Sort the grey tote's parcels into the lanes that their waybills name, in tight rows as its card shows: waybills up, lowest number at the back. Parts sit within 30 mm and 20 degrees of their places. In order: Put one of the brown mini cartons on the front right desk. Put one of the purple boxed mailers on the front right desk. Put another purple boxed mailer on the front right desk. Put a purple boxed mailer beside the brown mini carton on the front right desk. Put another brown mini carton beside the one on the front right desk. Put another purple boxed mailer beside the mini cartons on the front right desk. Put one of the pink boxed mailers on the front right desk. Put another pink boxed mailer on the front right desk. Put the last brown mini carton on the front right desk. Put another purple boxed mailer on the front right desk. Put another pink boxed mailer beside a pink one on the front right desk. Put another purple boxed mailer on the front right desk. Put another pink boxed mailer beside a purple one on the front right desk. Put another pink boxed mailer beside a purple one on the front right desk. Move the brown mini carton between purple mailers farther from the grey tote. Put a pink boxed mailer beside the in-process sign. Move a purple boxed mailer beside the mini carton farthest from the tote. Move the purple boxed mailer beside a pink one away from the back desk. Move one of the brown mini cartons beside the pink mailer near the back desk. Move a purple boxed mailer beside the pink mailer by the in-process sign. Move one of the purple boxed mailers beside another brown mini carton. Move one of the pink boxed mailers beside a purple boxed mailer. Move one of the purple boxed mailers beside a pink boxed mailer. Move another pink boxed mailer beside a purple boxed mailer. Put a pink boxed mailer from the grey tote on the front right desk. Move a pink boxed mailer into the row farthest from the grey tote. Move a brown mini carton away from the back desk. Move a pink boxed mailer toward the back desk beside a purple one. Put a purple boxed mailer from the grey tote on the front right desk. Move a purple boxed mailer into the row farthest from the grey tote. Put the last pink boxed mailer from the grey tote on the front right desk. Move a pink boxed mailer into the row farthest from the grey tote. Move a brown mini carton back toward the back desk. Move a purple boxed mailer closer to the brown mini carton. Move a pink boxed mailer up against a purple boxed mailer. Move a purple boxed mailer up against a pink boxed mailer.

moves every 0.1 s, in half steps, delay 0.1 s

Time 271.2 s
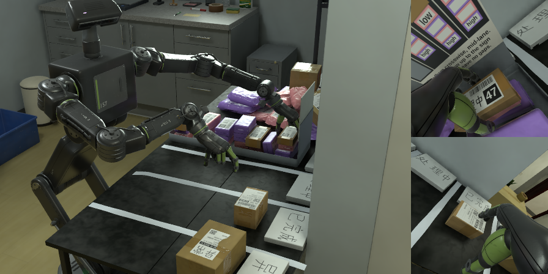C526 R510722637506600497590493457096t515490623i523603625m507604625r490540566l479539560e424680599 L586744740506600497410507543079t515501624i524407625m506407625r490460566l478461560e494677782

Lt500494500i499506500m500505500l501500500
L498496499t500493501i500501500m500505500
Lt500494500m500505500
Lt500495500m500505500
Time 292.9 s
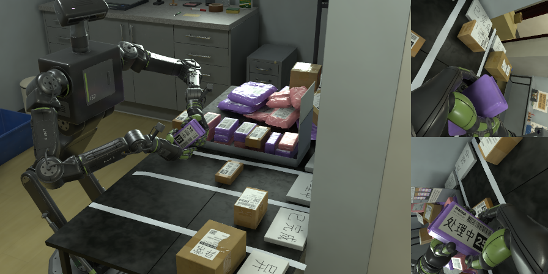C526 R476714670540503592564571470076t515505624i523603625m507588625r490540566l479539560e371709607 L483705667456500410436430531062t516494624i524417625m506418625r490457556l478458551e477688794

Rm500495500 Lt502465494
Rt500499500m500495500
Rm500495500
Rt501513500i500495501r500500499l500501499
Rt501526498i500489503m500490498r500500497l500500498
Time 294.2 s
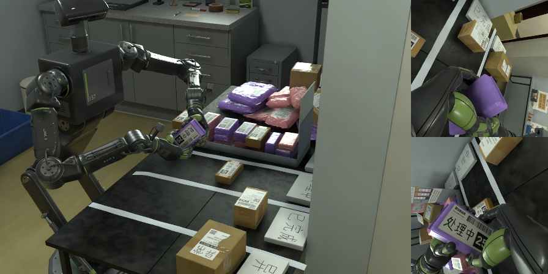C526 R476714670540503592564571470063t515509625i523587628m507585625r490540559l479539554e371709607 L483705668456500410436430531066t515495624i524415625m506415626r490457556l478458551e477687794

Rl500501498 L502498511t500509500i500491500m500490500r500501502l500501501
L510498527t500510500i499488500m500485499r501504504l500500503
R494496494t502531494r499501499e497492490 L520498547t500507500i499488500m500487499r500501505l500501503
R487496483 L529498563t500502500i500495500m500495500r500501503l501502506
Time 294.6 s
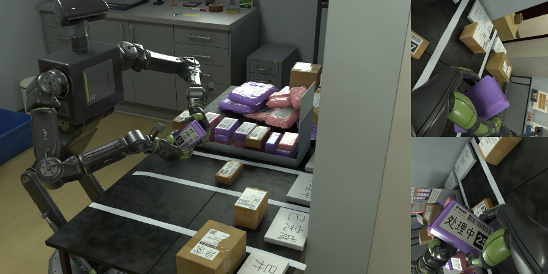C526 R476714669540503592563571470063t516510625i523589628m507586625r490541557l479540552e370709606 L486705675456500410436429531091t515506624i524400625m507400625r490459560l478459554e475684799

R490500475494496498500m499476494r500501499l500501499 L529496569505502493500m500501500r500499505
R496508475483492500500 L525498568514506484500t500499500i500502500l500500503
R502516475474490502500t500530495r500502499 L524500565520510477500l500500502
R503520473468488502500 L524500565522512474500r500500502
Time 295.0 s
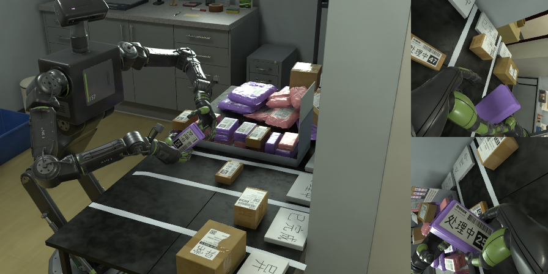C526 R475717663535516592565567464063t516510625i523589628m506586625r490543556l478541551e370705603 L492706690453515413429435527088t515505624i524402626m507401625r490459564l478460558e471676809

R503522473463486502500 L521500567524514472500
R503522472463486502500 L521498567524512472500r500501501
R503522473464486500500t499530494l500501500 L521498567522512474500r500501501l501500501
R503522473464486500500 L520500564522512474500
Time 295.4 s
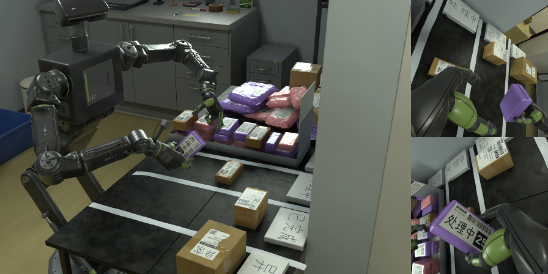C526 R476723658526538589568558455063t516510625i523589628m506586625r490543556l478541551e374700601 L497707703451536421421444524088t515505624i524402626m507401625r490459565l478461559e466670816

R505524474463486502500 L520500564522512474500
R505524474463486502500 L520500564524512472500
R504524476463486502500 L520500564524512472500
R503524473464486500500t499530495i501495501 L520500564522512474500
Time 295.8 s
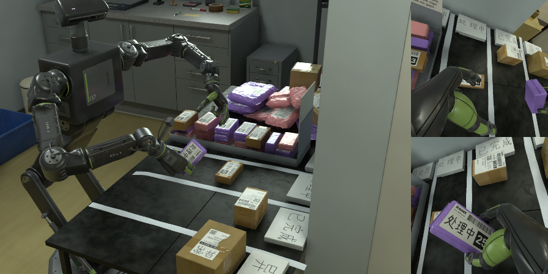C526 R477729652515562577573546449063t516510624i523589628m506586625r490543556l478542551e379697600 L502709718454559434413457523088t515505624i524402626m507401625r490460566l479461560e462665821

R502526475464486500500 L520502566522512474500
R502528475463486502500 L518506565524512474500
R504528476463486502500 L518508563524512474500
R502528475465488503500e521484501 L520508564522512472500
